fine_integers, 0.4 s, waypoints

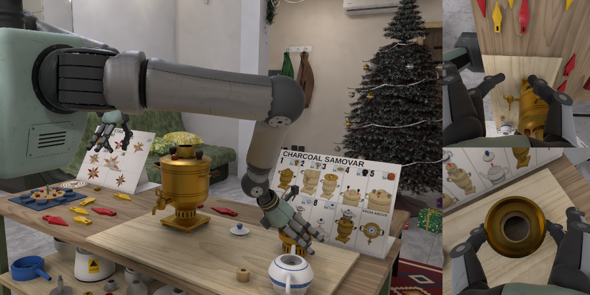R 638 -412 71, 58 -28 -76, -42 -91 2, 94, tips 0 -58 145, 23 87 141, 0 53 147, -23 88 141. L 525 223 281, 0 -1 -100, 100 -5 0, 40, tips 0 30 145, 23 -100 131, 0 -28 146, -23 -100 131. Base. Camera -381 -818 536, 82 54 -19, 55 -83 1
63795,-41205,7147,27412,-5900,9956,9364,0,-5813,14537,2303,8709,14052,0,5320,14685,-2303,8772,14074,52521,22256,28079,22777,21599,-108,3953,0,2972,14479,2303,-10041,13117,0,-2751,14640,-2303,-10041,13117,0,0,0

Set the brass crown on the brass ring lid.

63742,-40876,8012,27494,-5835,10054,7835,0,-4212,14638,2303,8020,14443,0,2729,14584,-2303,8253,14321,52526,22264,28076,22770,21593,-118,3913,0,2940,14547,2303,-10287,12880,0,-2726,14633,-2303,-10287,12880,1,-8,-3
